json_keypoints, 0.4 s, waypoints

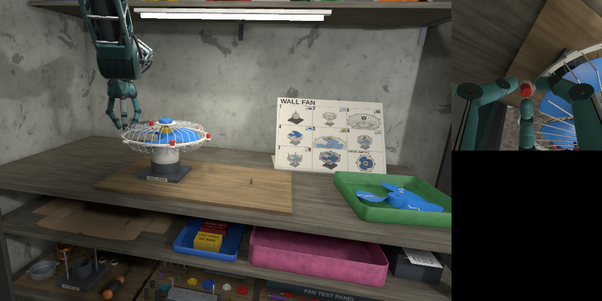R 255 486 170, 2 -4 -100, 72 -69 4, 28, tips 0 -22 153, 19 11 152, -19 11 152. Base. Camera 13 -514 370, 53 81 -27, 84 -54 5
{"arm": {"points": [252.4, 491.0, 289.8, 238.0, 502.5, 168.9, 272.2, 469.6, 171.0], "thumb": [0.0, -22.1, 152.6], "index": [18.7, 10.8, 152.1], "middle": [-19.5, 11.2, 152.2]}, "base": [0.0, 0.0, 0.000]}

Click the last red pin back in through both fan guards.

{"arm": {"points": [254.3, 483.0, 317.5, 246.7, 488.6, 197.0, 268.0, 468.2, 198.3], "thumb": [0.0, -11.0, 147.6], "index": [5.7, 3.8, 145.6], "middle": [-6.6, 4.3, 145.6]}}
